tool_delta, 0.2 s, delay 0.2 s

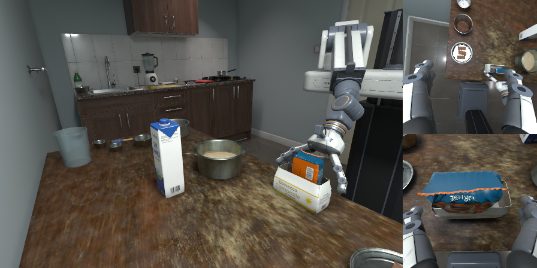R 289 314 524, -60 70 -38, -55 -2 84, 126, tips 0 -92 135, 12 92 135, -12 92 135. L 416 -12 305, -42 90 -12, -56 -15 82, 126, tips 0 75 145, 12 -74 147, -12 -74 147. Camera 380, -1 32 95, 100 4 0

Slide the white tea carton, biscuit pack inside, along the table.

R494502504500501502500t500509506i500493504m500492506 L500500500
